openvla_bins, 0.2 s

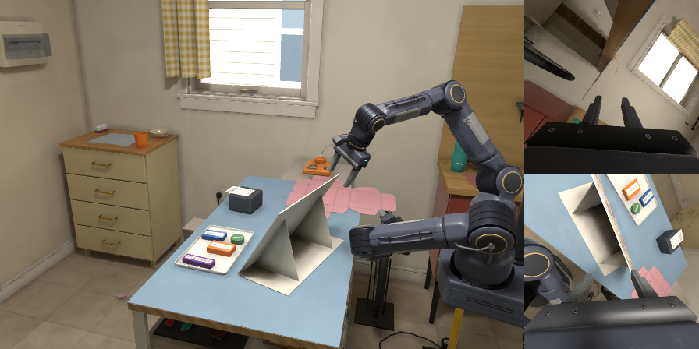R 251 4 1341, -30 76 58, -53 -63 57, 70. L 497 169 1694, -8 -35 93, -52 -79 -34, 36. Base. Camera 776, 1 -94 -34

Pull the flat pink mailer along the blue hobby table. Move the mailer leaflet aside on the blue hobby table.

98 141 120 143 89 118 92 121 127 161 129 144 115 83 128 128 128
